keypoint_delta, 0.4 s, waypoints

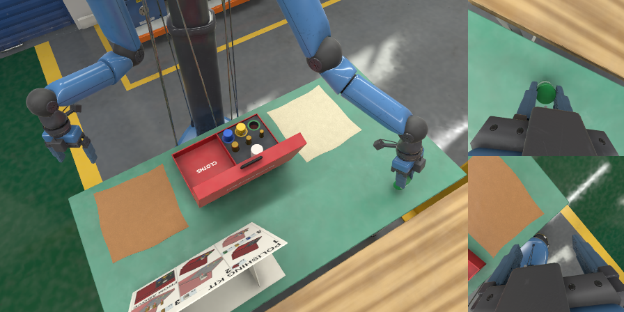R -527 863 480, -1 98 -20, -100 0 6, 94. L 520 960 430, 24 94 -25, -72 0 -70, 33. Base. Camera 1843, -3 88 48, 100 4 0

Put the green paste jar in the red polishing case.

R500500500 L467426517506499508492499494 B500500500
